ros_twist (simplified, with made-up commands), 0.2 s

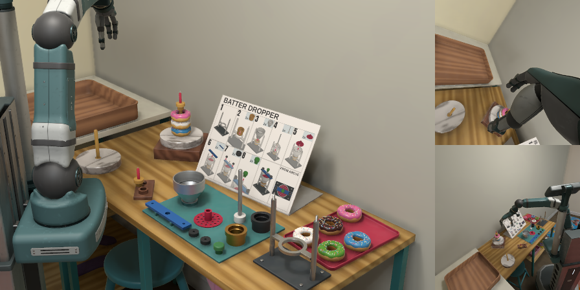R 133 574 460, -1 6 -100, 18 98 6, 83, tips 15 -2 124, 21 96 125, 4 96 125. Base. Camera 384 -1345 971, 4 91 -42, 100 -5 -1

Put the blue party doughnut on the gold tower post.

twist: {linear: {x: 0.194, y: -0.125, z: -0.057}, angular: {x: 0.16, y: 0.04, z: -0.46}}
gripper: {position: 0.083}
thumb: {thumb_x: 0.000, thumb_y: 0.000, thumb_z: 0.000}
index: {index_x: 0.000, index_y: 0.000, index_z: 0.000}
middle: {middle_x: 0.000, middle_y: 0.000, middle_z: 0.000}
cmd_vel: {linear: {x: 0.000, y: 0.000}, angular: {z: 0.00}}
